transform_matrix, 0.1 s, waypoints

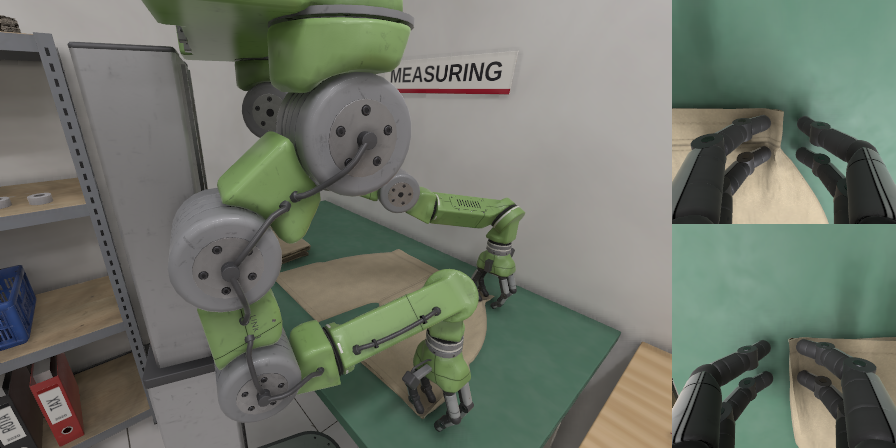R 280 -198 17, 2 -4 -100, -28 96 -4, 25, tips 18 -21 147, 18 20 147, -18 22 147, -18 -20 147. L 644 39 18, 1 -5 -100, 28 -96 5, 26, tips 18 20 147, 18 -21 147, -18 -21 147, -18 21 147. Base. Camera -43 -519 566, 33 86 -39, 94 -35 1
right matrix: -0.959 -0.281 0.017 0.280 -0.282 0.959 -0.041 -0.198 -0.005 -0.045 -0.999 0.017; gripper: 0.025; thumb: 0.018 -0.021 0.147; index: 0.018 0.020 0.147; middle: -0.018 0.022 0.147; ring: -0.018 -0.020 0.147
left matrix: 0.959 0.282 0.014 0.644 0.282 -0.958 -0.046 0.039 0.001 0.049 -0.999 0.018; gripper: 0.026; thumb: 0.018 0.020 0.147; index: 0.018 -0.021 0.147; middle: -0.018 -0.021 0.147; ring: -0.018 0.021 0.147
base: 0.000 0.000 0.000

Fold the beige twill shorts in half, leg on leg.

right matrix: -0.959 -0.282 0.016 0.281 -0.282 0.958 -0.048 -0.199 -0.002 -0.050 -0.999 0.023; gripper: 0.049; thumb: 0.018 -0.033 0.147; index: 0.018 0.037 0.147; middle: -0.018 0.034 0.146; ring: -0.018 -0.033 0.147
left matrix: 0.959 0.283 0.013 0.643 0.283 -0.958 -0.050 0.037 -0.001 0.052 -0.999 0.021; gripper: 0.048; thumb: 0.018 0.033 0.147; index: 0.018 -0.036 0.147; middle: -0.018 -0.035 0.146; ring: -0.018 0.033 0.147
